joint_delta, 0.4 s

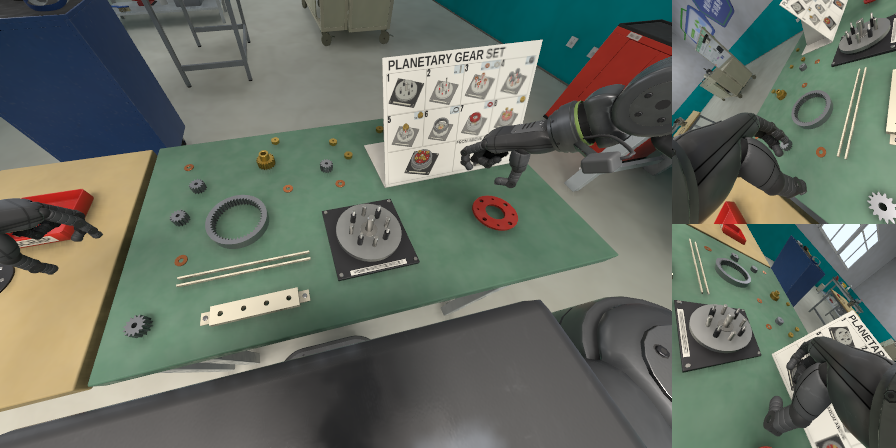R joints 89 106 -73 132 106 -65 -8, 353 -342 181, 1 0 -100, 82 58 0, 26, tips 14 13 90, 13 66 92, 5 37 62, -8 34 55, -18 33 49. L joints 104 105 -85 132 104 -69 -6, 352 339 182, 0 0 -100, -82 57 0, 44, tips 13 -8 106, 19 -72 107, 5 -57 100, -8 -34 55, -18 -32 50. Torso joints 643. Base. Head -13 57. Camera 119 -15 480, 53 -12 -84, -22 -98 0

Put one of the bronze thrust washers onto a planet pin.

R500500500500500500500501t500500500i500500500m500500499r500500499l500500500 L500500500500500500500516t500518498i494483497m500520463r500500500l500500500 B500500500 E501500
